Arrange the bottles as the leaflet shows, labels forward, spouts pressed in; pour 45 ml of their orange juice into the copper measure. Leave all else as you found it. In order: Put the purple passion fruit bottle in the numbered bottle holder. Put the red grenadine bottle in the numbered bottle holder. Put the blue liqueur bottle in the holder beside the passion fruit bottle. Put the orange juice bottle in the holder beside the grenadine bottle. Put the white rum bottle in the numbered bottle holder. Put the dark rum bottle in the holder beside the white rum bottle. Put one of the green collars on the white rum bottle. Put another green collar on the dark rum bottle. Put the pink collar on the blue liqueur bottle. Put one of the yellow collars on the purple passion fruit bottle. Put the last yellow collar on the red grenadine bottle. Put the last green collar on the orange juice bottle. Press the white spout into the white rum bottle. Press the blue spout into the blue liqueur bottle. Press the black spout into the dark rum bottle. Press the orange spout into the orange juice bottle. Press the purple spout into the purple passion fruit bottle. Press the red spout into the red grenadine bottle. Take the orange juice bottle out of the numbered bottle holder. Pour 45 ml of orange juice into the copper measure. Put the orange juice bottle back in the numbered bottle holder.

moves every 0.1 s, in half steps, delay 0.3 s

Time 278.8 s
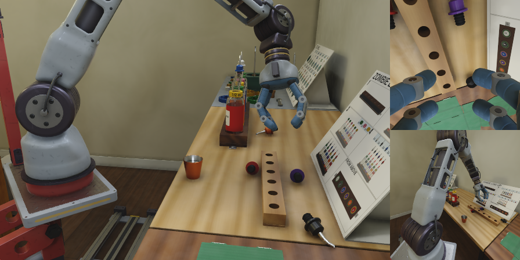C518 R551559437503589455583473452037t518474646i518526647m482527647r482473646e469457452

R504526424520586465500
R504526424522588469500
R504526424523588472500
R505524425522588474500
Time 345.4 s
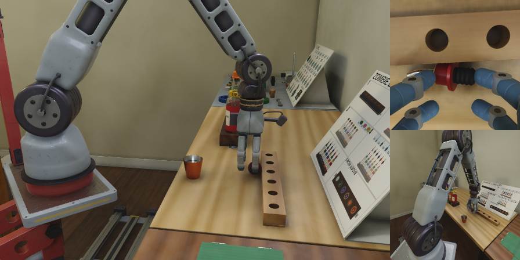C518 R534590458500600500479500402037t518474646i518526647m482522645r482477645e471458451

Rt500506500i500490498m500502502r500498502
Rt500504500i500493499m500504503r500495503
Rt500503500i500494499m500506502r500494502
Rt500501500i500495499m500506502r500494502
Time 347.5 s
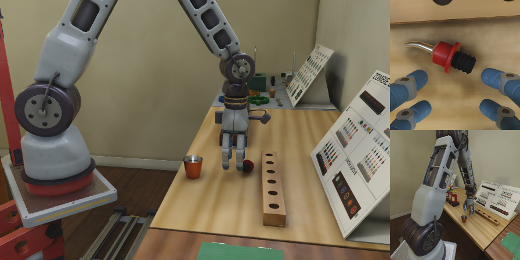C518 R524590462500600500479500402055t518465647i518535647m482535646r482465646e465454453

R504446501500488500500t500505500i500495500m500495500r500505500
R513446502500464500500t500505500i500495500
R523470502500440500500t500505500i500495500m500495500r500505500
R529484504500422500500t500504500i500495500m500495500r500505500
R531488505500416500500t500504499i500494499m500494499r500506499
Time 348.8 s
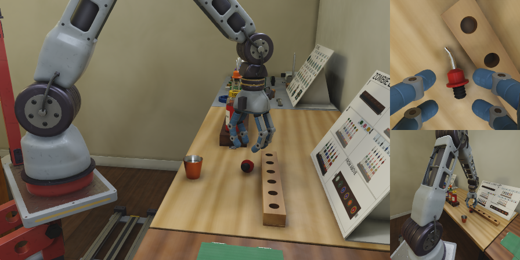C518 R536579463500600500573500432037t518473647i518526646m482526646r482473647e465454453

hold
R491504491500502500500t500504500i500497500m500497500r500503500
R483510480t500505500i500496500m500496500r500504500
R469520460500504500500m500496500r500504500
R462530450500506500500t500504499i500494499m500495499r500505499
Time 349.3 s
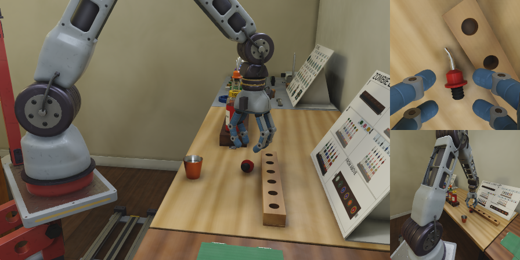C518 R535579463500600500574500432035t518474647i518526646m482526646r482474646e465454453

R469538460t500501500i500499500m500499500r500500501
R484544481t500499500r500500501
R495544496
R498536499
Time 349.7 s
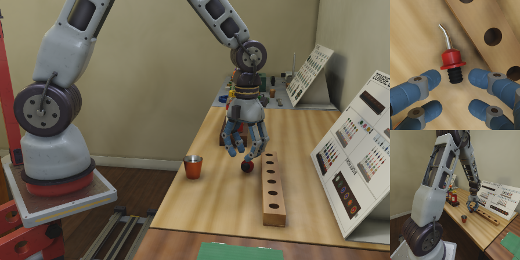C518 R529584455500600500571500430025t518479646i518520646m482521646r482478646e464454449

R500520500
hold
hold
Rt500501500i500499500m500499500r500503499
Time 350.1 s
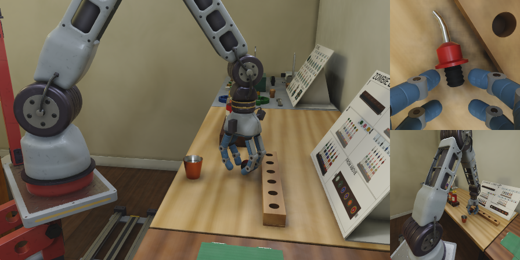C518 R528592454500600500572500430028t518478646i518522646m482522646r482478647e468456450

Rt500505500i500496500m500496500r500506499
Rt500508500i500492500m500492500
Rt500505500i500496500m500496500r500505500
Rt500505500i500496500m500496500r500504500
Rt500499500i500501500m500496500r500504500
Rt500502499i500496499m500497499r500502499
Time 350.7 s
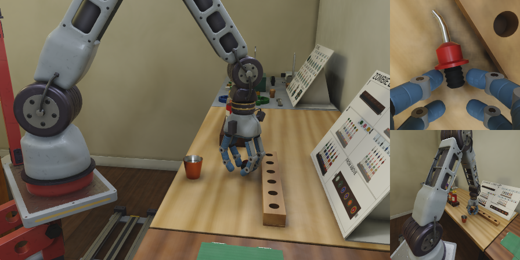C518 R528592454500600500572500430018t518484647i518517646m482517646r482483646e468456450

Rt500507497i500488496m500491497r500509497
Rt500513494i500482492m500485493r500515493
Rt500514494i500481492m500485493r500515493
Rt500514495i500481492r500511495
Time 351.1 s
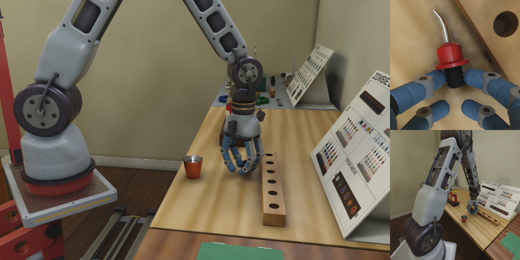C518 R528592454500600500572500430016t518484646i518516646m482513646r482487646e468456450

Rt500514495
Rr500509496
hold
hold
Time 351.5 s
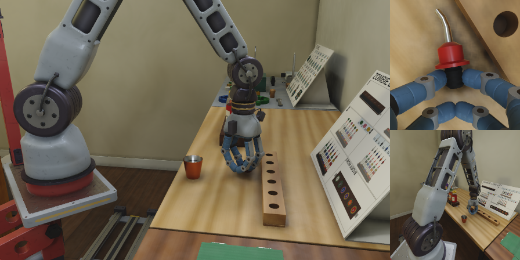C518 R528592454500600500572500430013t518486646i518515646m482506643r482494643e468456450

R491500496
R479500492
R467498488
R463500486
R465498487
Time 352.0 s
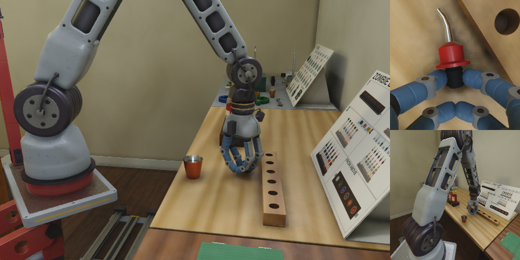C518 R526592453500600500572500430013t518486646i518515646m482506643r482494643e467455449

R473500490t500510496i500485494m500493497r500507497
R484500495t500503499i500495498m500498499r500502499
R494500498t500499500i500501500m500501500r500499500
hold
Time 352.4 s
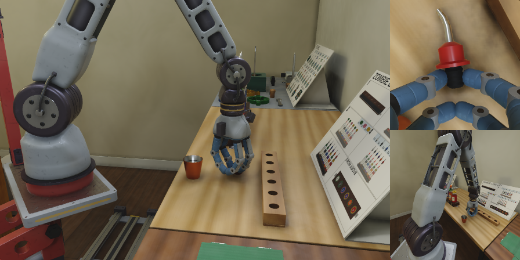C518 R520591451500600500572500430013t518486646i518515646m482506643r482494643e463453448

Rr500499500
Rt500499500i500501500m500501500
Rt500497500i500503500m500503500r500497500
Rt500494499i500506499m500509501r500491501
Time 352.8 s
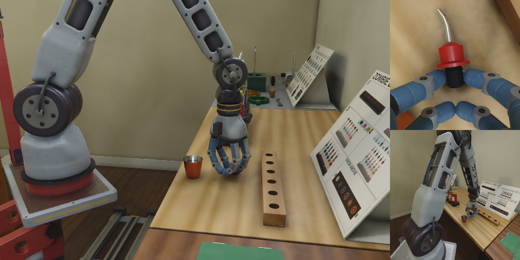C518 R519591451500600500572500430017t518484647i518517646m482508643r482493643e463453448

Rt500495500i500505500m500510502r500489502
Ri500502500m500509503r500490503
Rm500506502r500493502
Rm500504501
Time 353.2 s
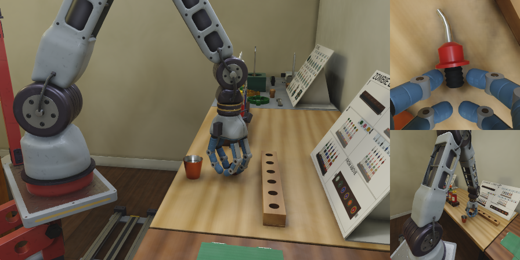C518 R519591451500600500572500430027t518479646i518521646m482515644r482485644e463453448

Rm500503501
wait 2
R500476500
R502454504t500498500i500502501m500502500r500497501
R518444523500494500500t500496500i500505501m500505500r500495501
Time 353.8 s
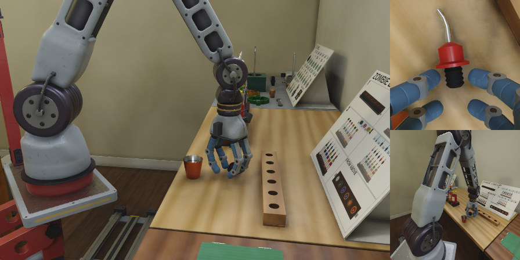C518 R519591451500600500572500430028t518478647i518522646m482522647r482479646e463453448

R536452546499488502500t500496500
R546462559498484503500i500503500r500497500
R544472555499484502500
R528486536499488502500
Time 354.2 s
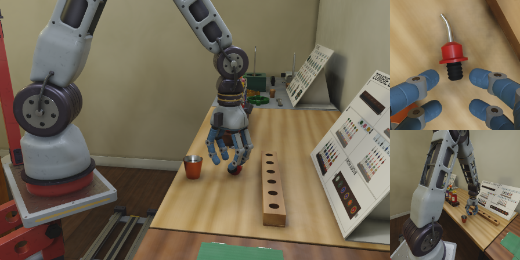C518 R521583453500600500573500432034t518475647i518524647m482525647r482476647e458450449

hold
hold
hold
hold
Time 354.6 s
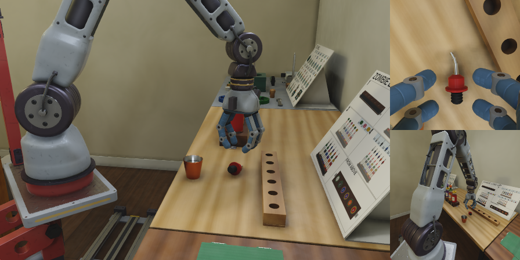C518 R528578462499600498579500439037t518474647i518526647m482527647r482474647e460452453

R501522498
R502546497500502500500
R501564496
R500562497
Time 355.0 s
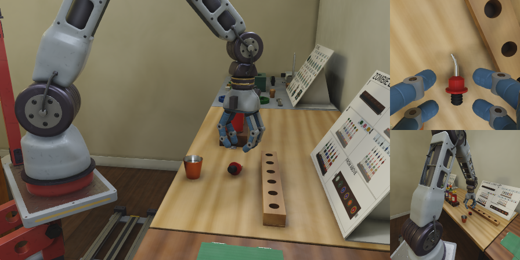C518 R528579462499600498579500439037t518474647i518526647m482527647r482474647e461452453

R501552498
R500538500
R500520500
hold
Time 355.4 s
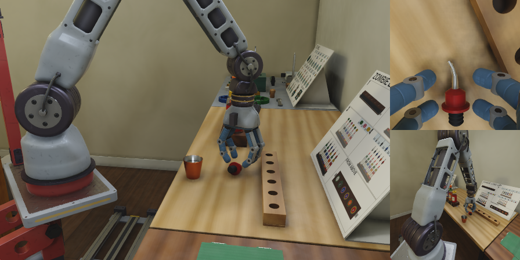C518 R528591462499600498579500439037t518474647i518526647m482527647r482474647e469457454

hold
Rt500502500i500498500m500498500r500502500
Rt500505500i500494500m500494500r500506500
Rt500509500i500491500m500491500r500509500
Rt500505500i500494500m500495500r500506500
Rt500505500i500494500m500495500r500506500
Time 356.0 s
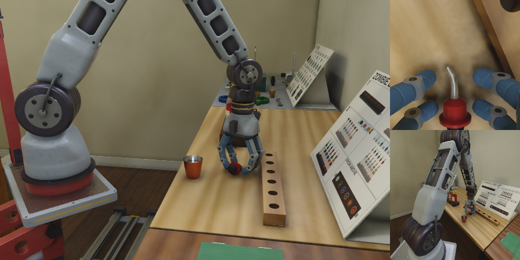C518 R528594462499600498579500439035t518475647i518525647m482526647r482474647e470458454

Rt500502499i500497499m500497499r500503499
Rt500506498i500492497m500490497r500509497
Rt500509496i500486494m500484494r500516493
Rt500511495i500483492m500480491r500520491
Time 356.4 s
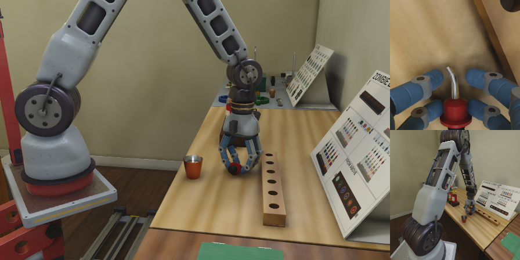C518 R528594462499600498579500439019t518482647i518517647m482520647r482481647e470458454

Ri500488495m500480492
Rt500504499i500495498
Rt500503499i500495498
hold
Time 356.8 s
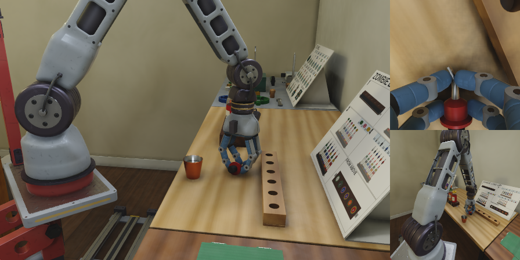C518 R528594462499600498579500439000t518492642i518505641m482518646r482482646e470458454

hold
R499468502500498500500
R499438504498490499500
R498430516491464496500
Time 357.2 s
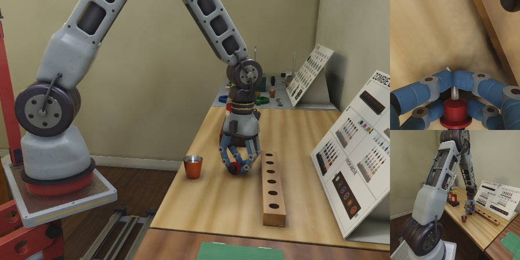C518 R528594462499600498579500439000t518492643i518505642m482518646r482482646e470458454

R499446529481438496500
R497458538474420498500
R499464539470412500500
R498470540468410504500
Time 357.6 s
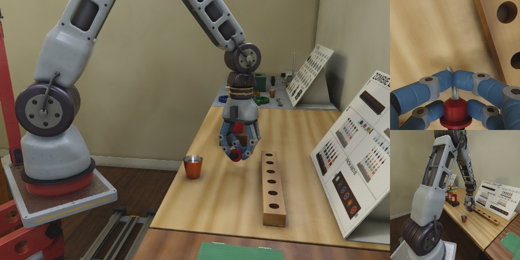C518 R528582465502600492591495458000t518492643i518505642m482518646r482482646e462453456

R497468542465410507500
R497470542465412511500
R496468539462412515500
R496468536461414516500
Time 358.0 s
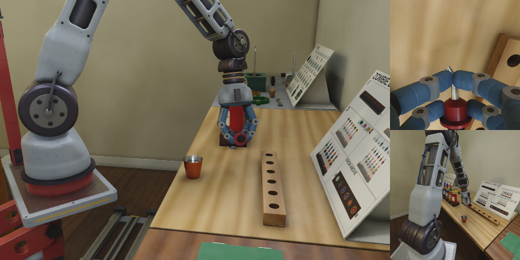C518 R528575472511596474598495520000t518492643i518505642m482518646r482482646e456451463

R496466536458416517500
R496466536455416517500
R496464536454418519500
R496462536453420517500
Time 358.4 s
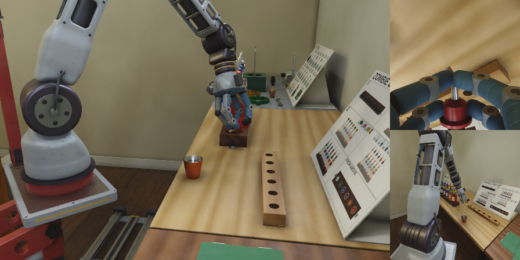C518 R527568479522588459568517571000t518492643i518505642m482518646r482482646e453451469

R496460536450422518500
R494458532445424517500
R495458531441426516500
R495458531437430516500
